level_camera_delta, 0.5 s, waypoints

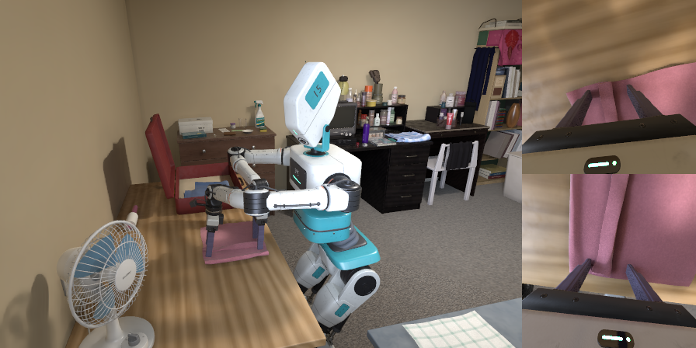R -30 760 1256, -5 100 -1, -23 0 97, 84. L -238 760 1209, -18 98 -2, -15 0 99, 84. Base. Camera 783, -1 34 94, 100 2 0

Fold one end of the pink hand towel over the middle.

R491501542 L490500541 B500500500
